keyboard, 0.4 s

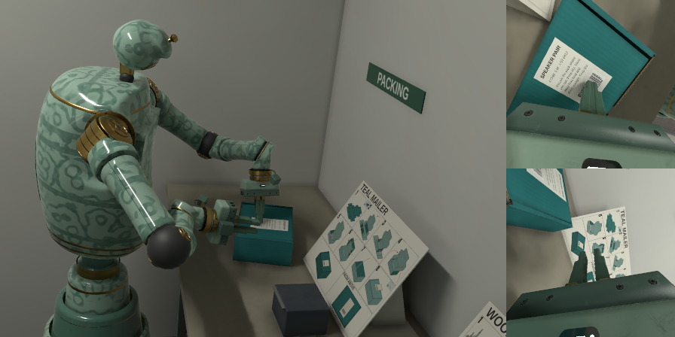R 72 709 1491, 92 20 34, 20 -98 4, 14. L 95 776 1690, 7 97 -23, -95 0 -30, 0. Base. Camera 869, 3 34 94, 100 -10 0

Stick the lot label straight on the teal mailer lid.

R> d1 f1 L> d1 r10 w2
